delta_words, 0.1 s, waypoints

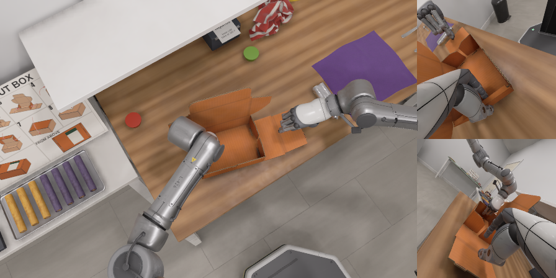R 217 1068 394, -40 92 2, -89 -38 -26, 17, tips 15 27 134, 17 74 137, 7 47 80, -11 43 72. L -68 1100 318, -40 92 -4, -87 -39 -28, 0, tips 16 -38 134, 18 -59 134, 7 -48 68, -11 -46 61. Base. Camera 1136, -3 95 32, 100 3 0

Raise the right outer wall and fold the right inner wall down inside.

R right 34 down 3 away 14 tipaway 4 cw 1 tipright 1 open 1t500500500i500501500m500500500r500500500 L left 1 down 2 near 1 tipnear 1 tipleft 2t498471489i507535479m500500500r500500500 B500501500
